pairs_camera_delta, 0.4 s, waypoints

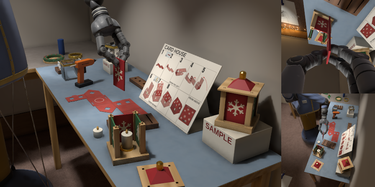R -82 -122 1151, 36 92 -16, 81 -22 55, 0, tips 0 -11 176, 15 10 178, -15 10 178. Base. Camera 644, -1 -92 -39

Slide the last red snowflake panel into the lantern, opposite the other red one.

position x=+18 y=+24 z=-61 rotation rx=+0.7 ry=-22.9 rz=-10.5 thumb thumb_x=+0 thumb_y=+11 thumb_z=-5 index index_x=+0 index_y=-8 index_z=-3 middle middle_x=+0 middle_y=-9 middle_z=-4 | base forward=+0 left=+0 turn_left=+0.0
